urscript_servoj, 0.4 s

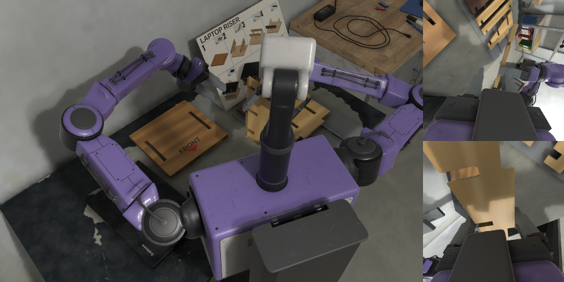R joints 78 72 112 132 -51 -79 109, 402 -126 207, 12 57 -81, -44 -70 -56, 86. L joints 118 31 67 89 -1 -74 39, 482 -17 271, -25 -68 -69, -24 -65 73, 42. Torso joints 650. Base. Camera -364 242 1113, 61 -17 -77, -31 -95 -4
servoj([1.3692, 1.2534, 1.9562, 2.2996, -0.8906, -1.3834, 1.9101]) # right
rq_move(22) # right
servoj([2.0666, 0.5327, 1.1683, 1.5466, -0.0109, -1.3002, 0.6798]) # left
rq_move(141) # left
set_torso([0.650])
set_base([0.000, 0.000, 0.0000])

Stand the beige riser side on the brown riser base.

servoj([1.3297, 1.0567, 1.9727, 2.2183, -0.9855, -1.2406, 1.7481]) # right
rq_move(50) # right
servoj([2.0684, 0.5315, 1.1694, 1.5459, -0.0104, -1.3012, 0.6818]) # left
set_base([0.000, 0.000, 0.0004])
